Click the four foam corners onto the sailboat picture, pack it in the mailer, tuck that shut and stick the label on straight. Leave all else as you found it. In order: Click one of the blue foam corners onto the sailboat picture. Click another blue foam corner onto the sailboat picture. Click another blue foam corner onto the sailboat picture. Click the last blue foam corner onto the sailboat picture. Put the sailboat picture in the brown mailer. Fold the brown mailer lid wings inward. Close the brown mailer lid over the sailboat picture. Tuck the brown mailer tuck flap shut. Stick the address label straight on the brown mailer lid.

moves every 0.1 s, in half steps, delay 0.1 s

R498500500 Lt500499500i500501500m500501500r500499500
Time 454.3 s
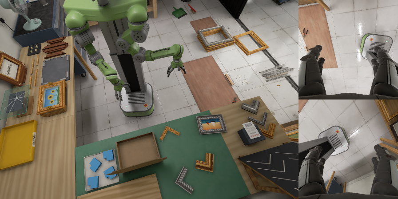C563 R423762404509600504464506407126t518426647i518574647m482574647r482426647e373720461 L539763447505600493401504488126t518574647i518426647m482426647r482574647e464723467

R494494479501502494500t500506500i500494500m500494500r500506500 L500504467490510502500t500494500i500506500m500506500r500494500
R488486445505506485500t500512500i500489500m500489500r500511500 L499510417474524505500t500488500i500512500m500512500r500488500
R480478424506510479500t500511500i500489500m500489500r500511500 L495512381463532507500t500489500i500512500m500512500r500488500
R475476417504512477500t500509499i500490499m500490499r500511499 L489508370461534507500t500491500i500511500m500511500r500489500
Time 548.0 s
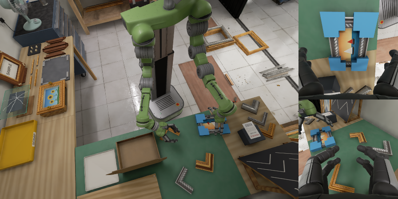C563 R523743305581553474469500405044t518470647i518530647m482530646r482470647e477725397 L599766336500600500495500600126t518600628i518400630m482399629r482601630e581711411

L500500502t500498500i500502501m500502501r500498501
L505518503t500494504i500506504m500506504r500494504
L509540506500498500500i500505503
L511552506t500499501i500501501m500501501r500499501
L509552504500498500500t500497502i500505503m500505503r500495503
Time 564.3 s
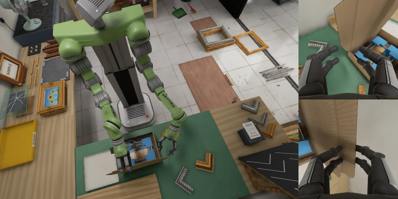C563 R452713257520563425516422439027t518478647i518522647m482522647r482478647e404711361 L506748283465558426409499542050t518533646i518467647m482467647r482533647e491725396

R497498505496500499500t500505500i500495500m500495500r500505500
R497500505496500499500t500505500i500495500m500495500r500505500
R499500504496500499500t500505500i500495500m500495500r500505500
R497500505496500499500t500505500i500495500m500495500r500505500
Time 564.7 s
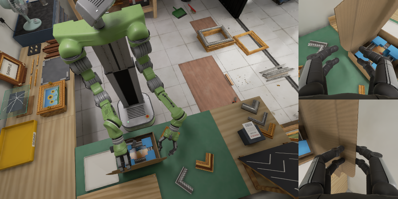C563 R451713257520560423516420442016t518484647i518516647m482516647r482483647e403713363 L506748283465558426409499542050t518533646i518467647m482467647r482533647e491725396

R496498509493500497500t500505500i500499500m500499500r500501500
R495498515491500497500t500509496i500485494m500486494r500515494
R494500523489500498500t500518490i500471485m500472485r500529485
R491502528485500497500t500525485i500462476m500462476r500537476
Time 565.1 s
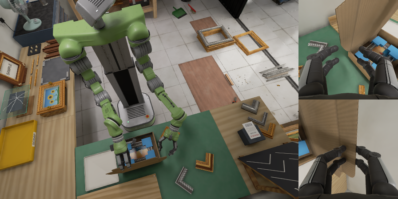C563 R451713259521556420514417446006t518490646i518512646m482512646r482487646e402716365 L506748283465558426409499542050t518533646i518467647m482467647r482533647e491725396

R491510528476500492500t500521487i500466478m500466478
R490518526468500492500t500519489i500469479m500468479r500534478
R492526522462500491500r500532480
R493534516462500491500
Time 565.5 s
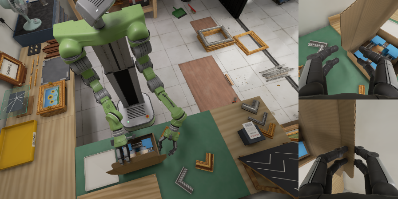C563 R450714265523540411510408461000t518493643i518508644m482509644r482491644e397725375 L506748283465558426409499542050t518533646i518467647m482467647r482533647e491725396

R494540509464500490500m500469480
R494546503464500490500
R496548501464500492500i500471482m500471482r500528482
R496548501468500494500
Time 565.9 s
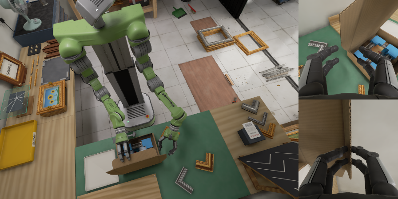C563 R449719267525512404503401488000t518493643i518506643m482507643r482494643e391736385 L506747283465558426409499542050t518533646i518467647m482467647r482533647e491725395

R498538500481500495500 L498500498
R498524500494500499500t500519489i500473484m500474485r500528482 Le500506498
hold
hold
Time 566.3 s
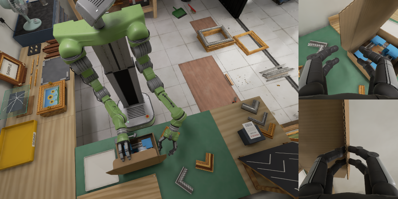C563 R449722267526499403499400501000t518493644i518506642m482506642r482493644e389741388 L506748283465558426409499542050t518533646i518467647m482467647r482533647e491726395

hold
R499526494498498500500t500510495i500486494m500487494r500516492
R500538490494498499500t500500499i500499500m500499500r500501500
R498544488494498499500t500499500i500501500m500501500r500499500
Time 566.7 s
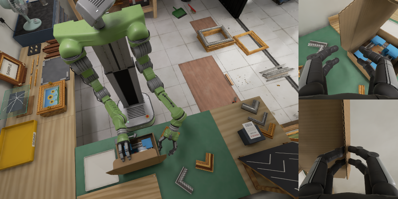C563 R449723267527496404499400504000t518492644i518506642m482506642r482493645e388742388 L506748283465558426409499542050t518533646i518467647m482467647r482533647e491726395

R498542490496500499500t500498500r500499500
R499536492496500501500i500498498m500498498r500497499
R499534494498500500500t500497500i500496498m500496498r500497500
R499528494t500490501i500504499m500504499r500488501
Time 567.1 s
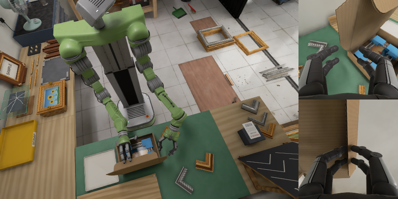C563 R449729265527491404498400509008t518491644i518515645m482514645r482491644e388745388 L506748283465558426409499542050t518533646i518467647m482467647r482533647e491726395

R497516496t500483502i500514501m500514501r500482502
R494492501509502503500t500481502i500521501m500522501r500480502
R493470505517502505500t500486501i500520500m500521501r500485501
R495456507525502506500i500514499m500515500
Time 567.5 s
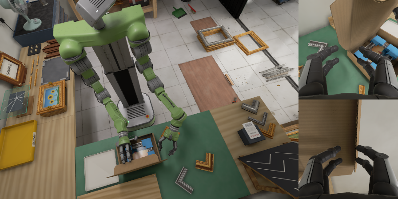C563 R449730265527495404499400505043t518472646i518532646m482532646r482473646e388745388 L507748283465558426409499542050t518533646i518467647m482467647r482533647e491726395

R497454505532500508500i500508499m500509500
R495452505534500508500i500501500m500498500
R488454512532498508500i500494501m500492501
R471466532523498504500i500492501
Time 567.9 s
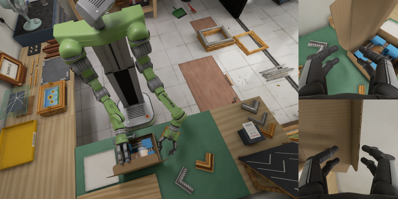C563 R448721266526518405505402483058t518468646i518541645m482541646r482467646e390737386 L506748283465558426409499542050t518533646i518467647m482467647r482533647e491726395

R454478547515500495500i500493501
R438490538521502482500m500497500
R428496517531502470500
R429502499536504463500
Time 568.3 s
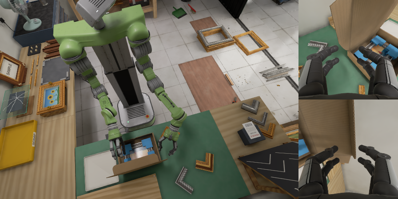C563 R438717274528531409498406467050t518468646i518534646m482534647r482467646e386734389 L506748283465558426409499542050t518533646i518467647m482467647r482533647e491726395

R435508487538504463500
R440510482540502462500
R442510484540502462500
R447516485538504463500
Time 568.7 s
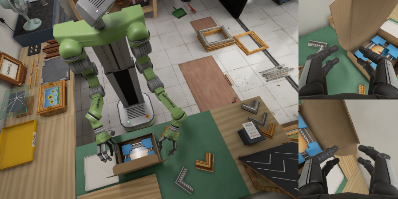C563 R424719271537547420473423443050t518468646i518533646m482533646r482467646e382729387 L506748283465558426409499542050t518533646i518467647m482467647r482533647e491726395

R452524482538504463500
R460534479538502463500
R469544473538502463500
R480562469538502463500
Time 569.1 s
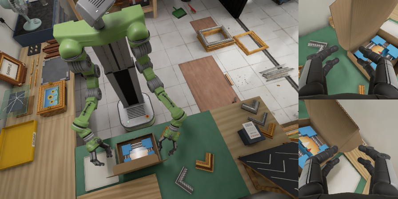C563 R415726267550556434454452425050t518468646i518533646m482533646r482467646e379725379 L506748283465558426409499542050t518533646i518467647m482467647r482533647e491726395

R493578463538502463500
R503590461538502463500
R505588462534504465500
R504556477523502480500
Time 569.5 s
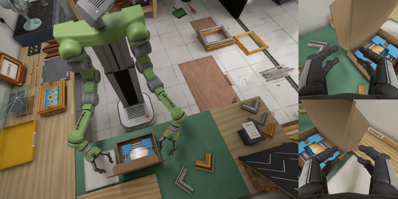C563 R415743259565557449445489417050t518468646i518533646m482533646r482467646e376723368 L506748283465558426409499542050t518533646i518467647m482467647r482533647e491726395

hold
R501500504500502500500
R501496506498502500500
hold
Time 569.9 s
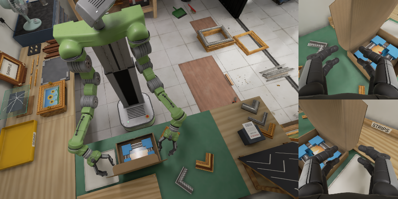C563 R415748257568556452443499418050t518468646i518533646m482533646r482467646e375722364 L506748283465558426409499542050t518533646i518467647m482467647r482533647e491726396

hold
hold
R500502500
R502502500
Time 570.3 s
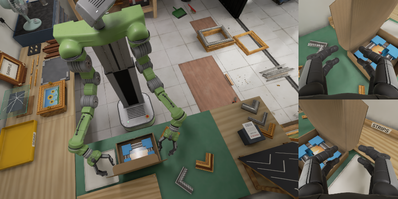C563 R415748257568556452443498418050t518468646i518533646m482533646r482467646e375723364 L506748283465558426409499542050t518533646i518467647m482467647r482533647e491726395

hold
hold
hold
R512498477502500500500 L501500473498500500500
R524500453504500497500 L504502444496498503500
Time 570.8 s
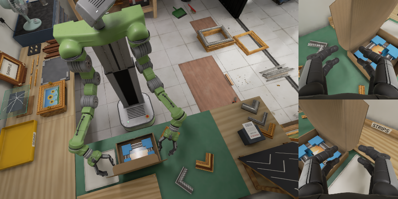C563 R415748257568556452443498418050t518468646i518533646m482533646r482467646e375723364 L506748283465558426409499542050t518533646i518467647m482467647r482533647e491726395

R533500445504500497500 L500502435
R535502457504500499500 L492504443498498502500
R539498479502504500500 L478500459498496500500
R541496501500508500500 L466496480500492500500
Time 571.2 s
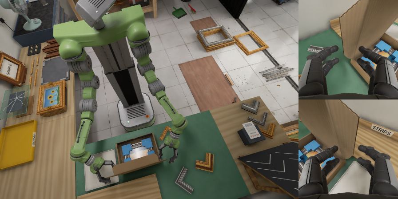C563 R422749246569556454444501417050t518468646i518533646m482533646r482467646e377718353 L506749270465556425409498542050t518533646i518467647m482467647r482533647e494722386

R535496516498518500500 L462494495500482500500
R526496520498530500500t500499500 L466496504500472498500
R516498520498536500500 L475498509500466498500
R507498517500538500500 L484498511500462500500
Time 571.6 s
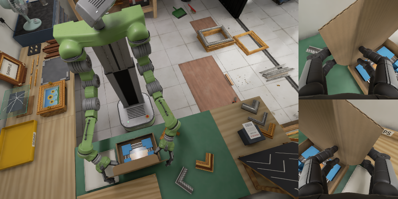C563 R429749247562556445433501426050t518467646i518533646m482533646r482467646e382720358 L500749267474557422405498530050t518533646i518467647m482467647r482533647e488724388

R505498515500538500500 L488500510500460500500
R505498515500540502500m500497500 L488500510500460498500m500503499
R505500517500540502500i500499500m500497499r500501500 L486498513500460498500m500505499
R507500519500540502500t500504500i500493499m500492498r500507499 L486498513500460500500t500500501
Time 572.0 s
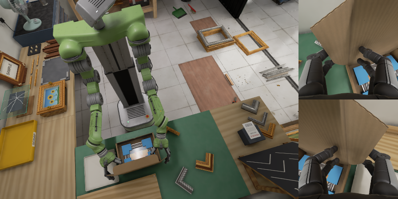C563 R430749250544557431415501447050t518467646i518533646m482537647r482467646e385723368 L497748269498557418400499502050t518533646i518467647m482463647r482533647e481727394

R509500519500542502500t500507499i500488498m500486497r500512498e522510522 L484498511500458500500m500506499e484498503
R511500518500540500500m500487498 L482500511500460498500m500506499
R514500524500532500500t501503500i500497500m500492499r500503500 L474498515500468498500t501500500m500507498
R518498531500522500500t501499501i500503501m500496500r500497501 L468498516502478500500
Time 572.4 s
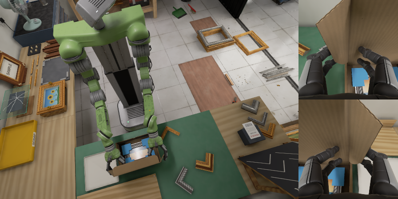C563 R431749253523557421404500472036t518472645i518524645m482532646r482477645e389725374 L495748271521556420403500475049t518532647i518467647m482465647r482533647e475728397

R522498533500508500500t500496501i500505501m500499499r500494501 L464498515m500507498
R524498530500496500500t500495501i500504500m500499499r500494501 L464498513500502502500t501503501
R527498524500490500500i500502500m500498499 L465498506500512502500
R525498516500488500500t500497500i500502500m500497500r500494501 L470496501500514500500t500501500m500510499
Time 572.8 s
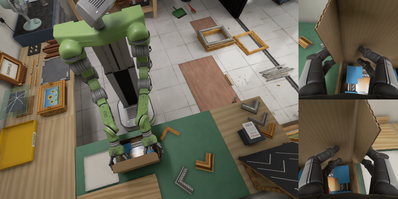C563 R435748259517556419402500479045t518470646i518531646m482536647r482473646e390726378 L488748274527556422406500467050t519533647i518466647m482464647r482533647e472729399

R520498509502490500500t500498500m500495500 L482496499t499499499i500504499m500509499
L489498498i500508499
Ri500493499m500493499 Li500510499
Ri500491499m500493499 Li500511498
